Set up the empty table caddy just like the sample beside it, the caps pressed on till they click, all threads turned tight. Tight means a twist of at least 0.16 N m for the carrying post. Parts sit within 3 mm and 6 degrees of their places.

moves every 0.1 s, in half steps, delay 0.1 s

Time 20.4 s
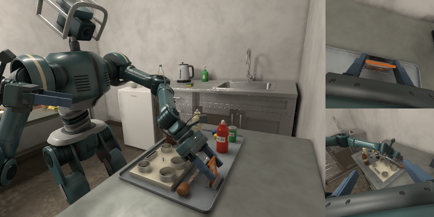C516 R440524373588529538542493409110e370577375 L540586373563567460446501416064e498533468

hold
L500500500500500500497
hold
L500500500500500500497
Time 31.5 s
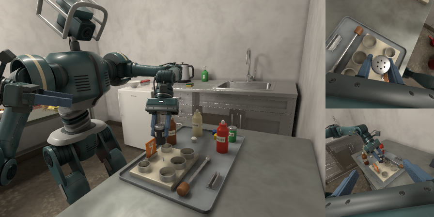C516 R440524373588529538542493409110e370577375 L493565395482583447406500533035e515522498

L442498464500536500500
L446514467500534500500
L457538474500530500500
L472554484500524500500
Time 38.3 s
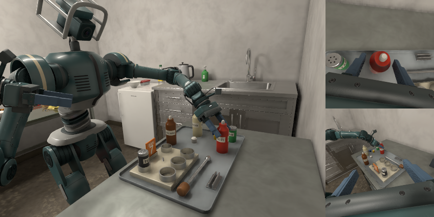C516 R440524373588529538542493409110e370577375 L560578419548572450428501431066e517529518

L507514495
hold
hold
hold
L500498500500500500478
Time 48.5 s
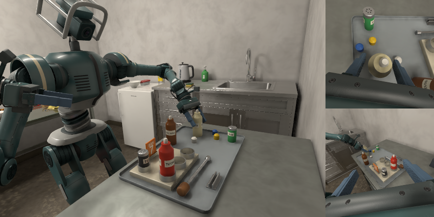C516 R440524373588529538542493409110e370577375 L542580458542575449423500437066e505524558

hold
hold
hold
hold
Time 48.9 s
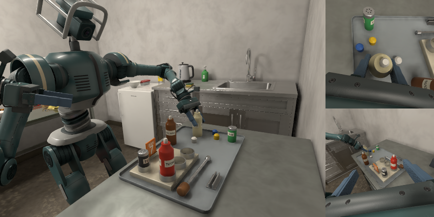C516 R440524373588529538542493409110e370577375 L543580458542575449423500437045e505524558

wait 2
L500486500500500500497
L498472498500502500500
L492452483500508498500
L483442461500516500500
L469452429500526500497
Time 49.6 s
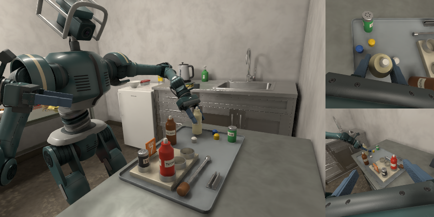C516 R440524373588529538542493409110e370577375 L542575457541575449421501438045e505522558

L460470408500534500500e534494438
L453484395500540500500e536500424
L452486393500540500500e533502416
L450488393500538500500e530502411
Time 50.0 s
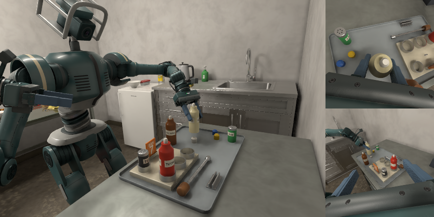C516 R440524373588529538542493409110e370577375 L534567440528576441409501458045e511521547

L451488395500538500500e524500408
L451490397500538500500e518502406
L451488397498540500500e513500403
L451490397498540500500e507500404
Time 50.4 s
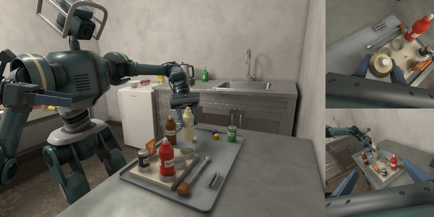C516 R440524373588529538542493409110e370576375 L524565417510576436401500485045e517521527

L453488399498538500500
L454496405500536500500
L460506418500532500500
L475514448500522500500
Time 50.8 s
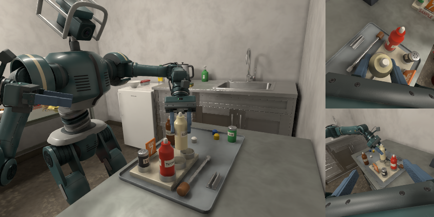C516 R440524373588529538542493409110e370577375 L513564393489576436401500516045e516523502

L487518474500512500500
L497514494498506500500
hold
hold
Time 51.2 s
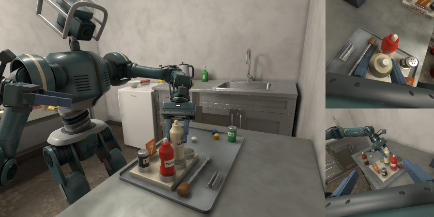C516 R440524373588529538542493409110e370577375 L510567388484576437403500525045e515525498

L500498500
L500500500
L500506500
L502512500
L502516500
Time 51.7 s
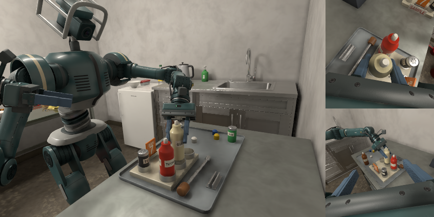C516 R440524373588529538542493409110e370577375 L510568388484575436403500525045e515526498

L502518500500498500500
L500524502
L500528502
L500520500
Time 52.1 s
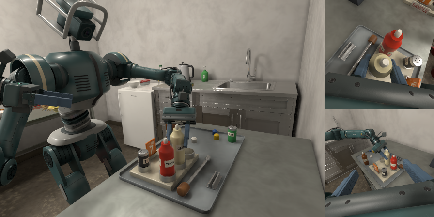C516 R440524373588529538542493409110e370577375 L511572388484575436403500524045e515528498

L500510500
hold
hold
L500500500
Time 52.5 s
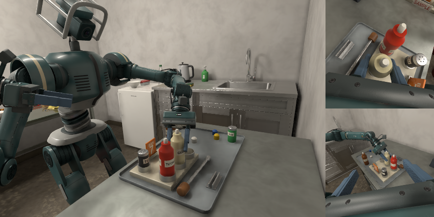C516 R440524373588529538542493409110e370577375 L511575388485575436403500524045e514529498

hold
L500500500500500500521
hold
hold
hold
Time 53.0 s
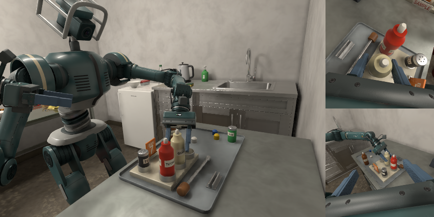C516 R440524373588529538542493409110e370577375 L511575388485575436403500524063e514529498

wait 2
L500498500
L501490506
L504478515
L507460527
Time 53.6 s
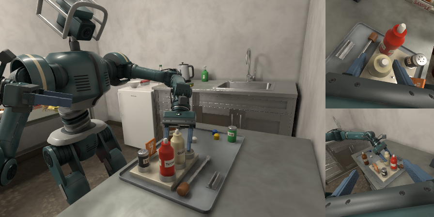C516 R440524373588529538542493409110e370577375 L511574389485575436403500524066e515528499

L509448538
L510442546500502500500
L509446556500504500500
L504458575500510498500
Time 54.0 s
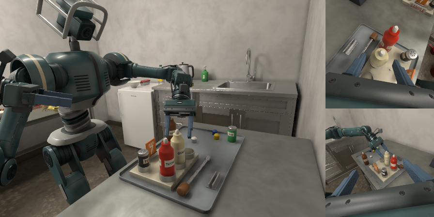C516 R440524373588529538542493409110e370577375 L513563397484575436403500524066e517523509

L499476597502516500500
L498486609502518500500
L495490612502520500500
L493490612502520500500
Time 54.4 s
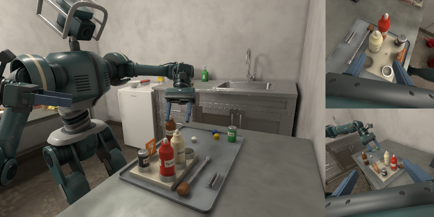C516 R440524373588529538542493410110e370577375 L513558415479576438406501533066e517522523

L496494610502520500500
L496504608502520500500e474492587
L497516602502520500500
L496534576502516500500
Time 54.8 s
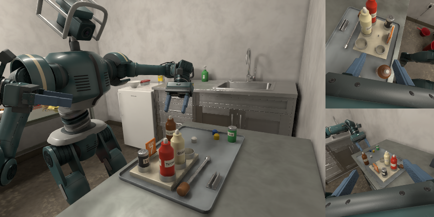C516 R440524373588529538542493410110e370577375 L512557440470577443412501547066e511521547

L498544542502510500500
L500536516
L501518504
hold
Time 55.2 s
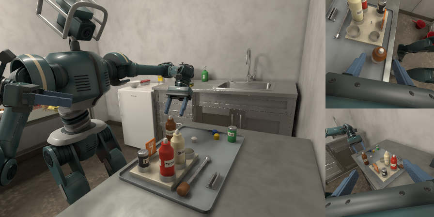C516 R440524373588529538542493409110e370577375 L511564449467577446415500553066e509523551

L500502500
hold
hold
L497506496
L495514491
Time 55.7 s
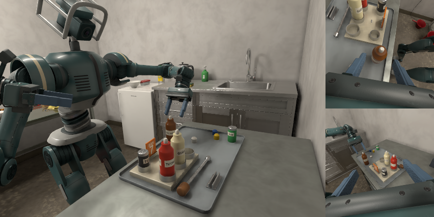C516 R440524373588529538542493409110e370577375 L511564449467577446415500552066e509523551

L490528485
L485540478
L483546474
L484546472
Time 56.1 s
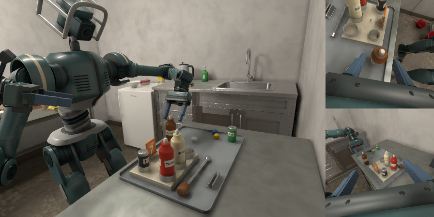C516 R440524373588529538542493409110e370577375 L509570446467577446415500553066e510525548

L485542476
L488534480
L493520489
L497510494
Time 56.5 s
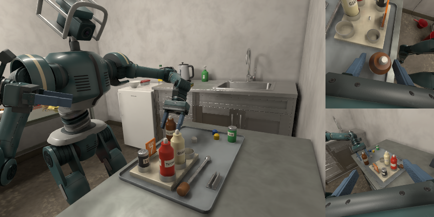C516 R440524373588529538542493409110e370577375 L506579440467577446415500553066e511530543

L498504498
hold
hold
L500500500500500500478
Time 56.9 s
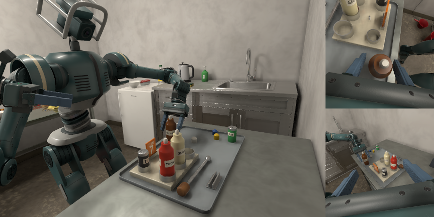C516 R440524373588529538542493409110e370577375 L506580440467577446415500553066e511530543

hold
hold
hold
hold
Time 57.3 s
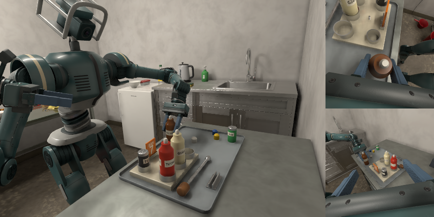C516 R440524373588529538542493409110e370577375 L506580440467577446415500553045e511530543

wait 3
L500488500500500500497
L500472500
L503454496500492500500
L506444489500484500500
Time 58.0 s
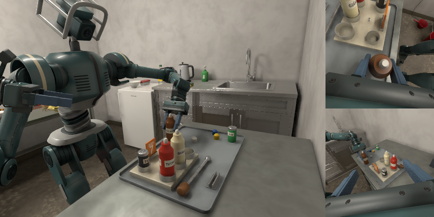C516 R440524373588529538542493409110e370577375 L506576440467577446415500552044e512529543

L511454477500474500497
L516472468500468500500e508482489
L517488464500464500500e508486485
L517492464500462500500e508490483
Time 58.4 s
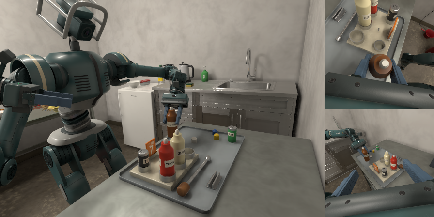C516 R440524373588529538542493409110e370577375 L508568434478577440406500534044e513525542

L517492466500462500500
L517492466500462500500
L519492466498462500500
L519492466498462500500
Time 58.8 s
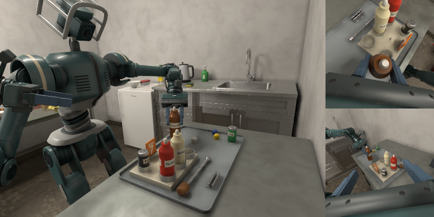C516 R440524373588529538542493409110e370577375 L512567427496577437400500507044e514524538

L519492466500462500500
L516492468500462500500
L516492468500462500500
L518492468498462500500
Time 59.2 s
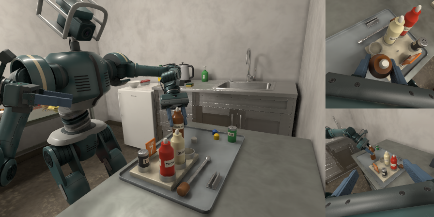C516 R440524373588529538542493409110e370577375 L516566420513577438402501480044e516524530

L518492468498462500500
L518492470500462500500
L516492470500464500500
L516492468500464500500e500494439
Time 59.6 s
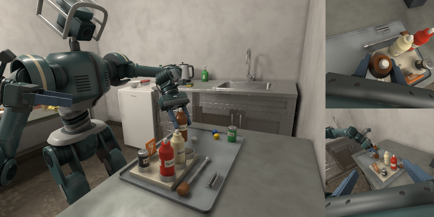C516 R440524373588529538542493409110e370577375 L520564413532577444413501451044e517525517

L516496470500462500500
L516498472500462498500
L513504476500466498500
L513508478500470500500
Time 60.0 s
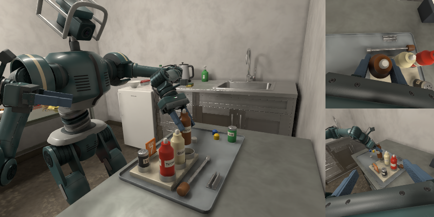C516 R440524373588529538542493409110e370577375 L523564407544577453426501432044e517525507

L508516487500478500500
L503520494500486500500
L500514498
L500504500
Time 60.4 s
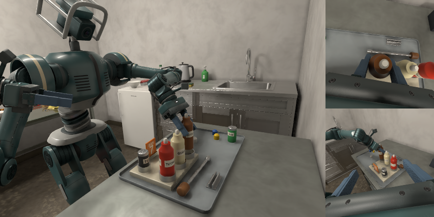C516 R440524373588529538542493409110e370577375 L524567404551577460437501422044e515527499

hold
hold
L500508500
L500516500
L500524502
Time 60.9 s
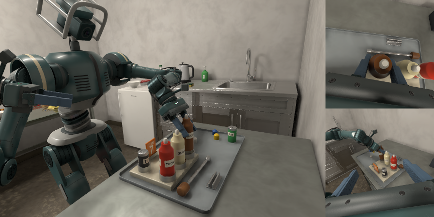C516 R440524373588529538542493409110e370577375 L525569405551577460437501422044e515528499

L498524500
L500528500
L500526500
hold
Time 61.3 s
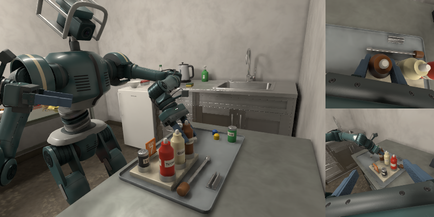C516 R440524373588529538542493409110e370577375 L525574405551577460437501422044e514530499

L498504500
hold
hold
L500500500498500502512
hold
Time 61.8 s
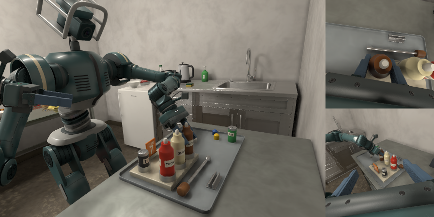C516 R440524373588529538542493409110e370577375 L524575404550577460437501423044e514531500

L500500500500500500500
hold
hold
hold
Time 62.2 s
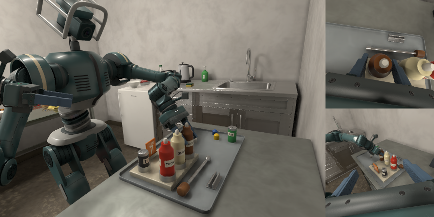C516 R440524373588529538542493409110e370577375 L524575404550577460437501423056e514531500

L500498502
L495490505
L489476511
L480460517
L473446523e509470511
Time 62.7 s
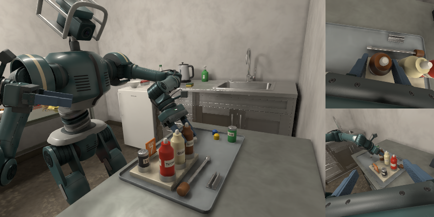C516 R440524373588529538542493409110e370577375 L523573406550576460437501423056e515530500

L471434524e509460509
L475428525e507464509
L493420521500498500500e507462511
L517422520500496500500
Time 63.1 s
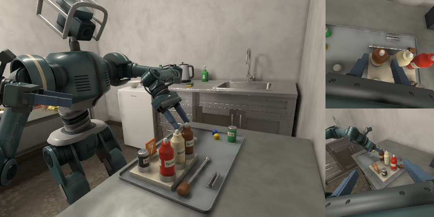C516 R440524373588529538542493409110e370577375 L518560410550576460437501422056e516523503

L552458533500494500500
L579504547500492500500
L592536552500490498500
L592546552498492498500
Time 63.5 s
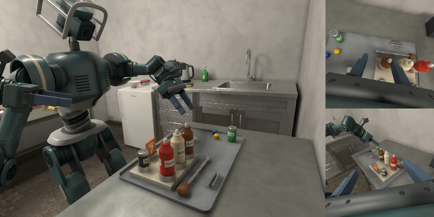C516 R440524373588529538542493409110e371577375 L529552419552576462441500419056e518520514

L588548550498492498500
L588548552498492498500
L588548550500492500500e494514546
L588546550500492500500e495506542
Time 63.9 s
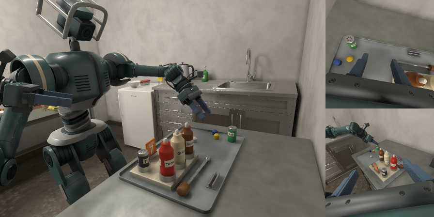C516 R440524373588529538542493409110e370577375 L546561428555575464445501416056e517524523

L586546550498492498500
L582544549498492498500
L569538541500494498500
L550528531500496500500
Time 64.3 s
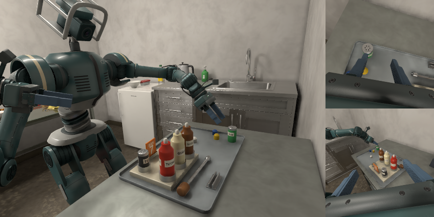C516 R440524373588529538542493409110e371577375 L566572440558575467450501413056e516527531

L528516516500496500500
L511506508
L502500500
hold
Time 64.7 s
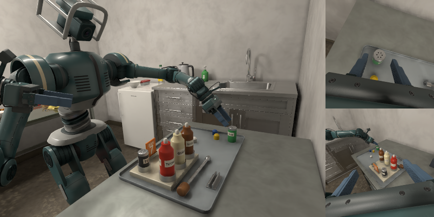C516 R440524373588529538542493409110e371577375 L571575443559575469452501412056e515528532

hold
L504506497
L509516495
L513530492
L519540490
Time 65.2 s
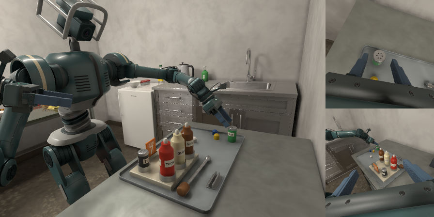C516 R440524373588529538542493409110e371577375 L572577443559575469452501412056e515529530

L522546489
L522544489
L517534492
L511522495
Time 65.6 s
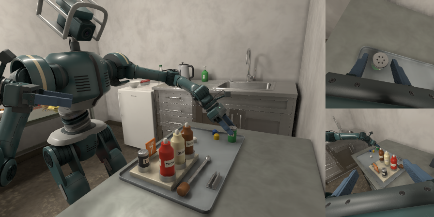C516 R440524373588529538542493409110e371577375 L576585441559575469452501412056e515532526

L504508497
hold
L500500500
hold
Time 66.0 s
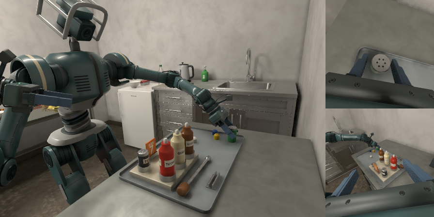C516 R440524373588529538542493409110e371577375 L578588440559575469452501412056e515534525

L500500500500500500477
hold
L500500500
hold
hold
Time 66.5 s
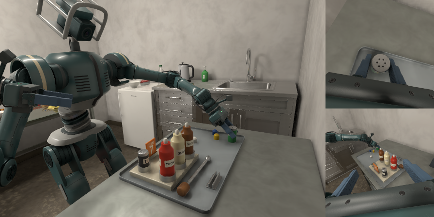C516 R440524373588529538542493409110e371577375 L578588440559575469452501412036e515534525

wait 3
L498488500500500500497
L494476499500504500500
L473466490500514500500
L450466483500524500500e501480524
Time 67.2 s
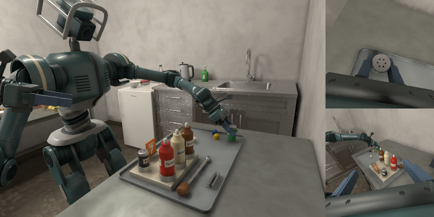C516 R440524373588529538542493409110e371577375 L577585440558575468451501413035e515533525

L430474477500530500500e498484528
L421484473500534500500e499486522
L417488471500538500500
L417486471500538500500
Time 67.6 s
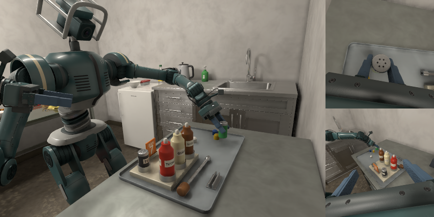C516 R440524373588529538542493409110e370577375 L564580435551575457435501424035e515529530

L417486473500538500500
L417486473500538500500
L417488475500538500500
L417488475500538502500
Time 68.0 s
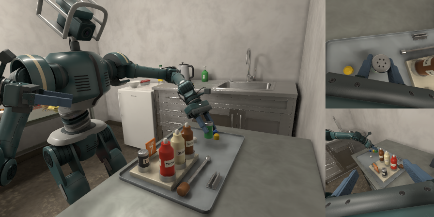C516 R440524373588529538542493409110e370577375 L544577429535575444415501448035e515528534

L415486475500538502500
L417486475502538500500
L417488475502536500500e506486489
L417488475500536500500
